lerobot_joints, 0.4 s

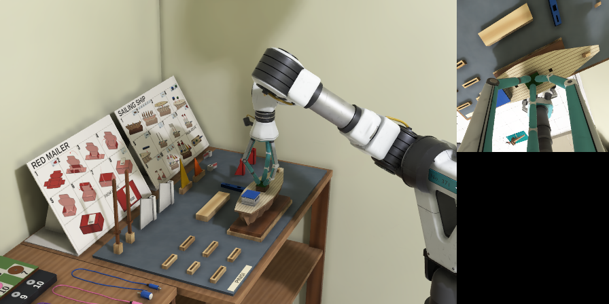R joints 131 16 90 129 67 60 -115, 157 -624 138, 0 -1 -100, -92 40 0, 12, tips 0 -12 199, 10 6 199, -11 6 199. Torso joints 307. Base. Camera 1321 961 1118, -50 -76 -41, -84 54 1
{"j1.pos": 131.3, "j2.pos": 16.1, "j3.pos": 89.8, "j4.pos": 129.0, "j5.pos": 67.0, "j6.pos": 60.2, "j7.pos": -115.5, "grip.pos": 7, "thumb_x.pos": 0.0, "thumb_y.pos": -12.0, "thumb_z.pos": 199.2, "index_x.pos": 10.5, "index_y.pos": 6.2, "index_z.pos": 199.0, "middle_x.pos": -10.6, "middle_y.pos": 6.3, "middle_z.pos": 198.8, "t1.pos": 307.4, "forward.pos": 0.0, "left.pos": 0.0, "turn_left.pos": 0.0}

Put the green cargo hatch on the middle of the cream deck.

{"j1.pos": 131.8, "j2.pos": 16.2, "j3.pos": 86.9, "j4.pos": 126.7, "j5.pos": 64.0, "j6.pos": 62.8, "j7.pos": -114.0, "grip.pos": 28, "thumb_x.pos": 0.0, "thumb_y.pos": -32.2, "thumb_z.pos": 199.0, "index_x.pos": 27.8, "index_y.pos": 16.1, "index_z.pos": 199.9, "middle_x.pos": -28.0, "middle_y.pos": 16.3, "middle_z.pos": 199.8, "t1.pos": 307.1, "forward.pos": 0.0, "left.pos": -0.2, "turn_left.pos": 0.0}
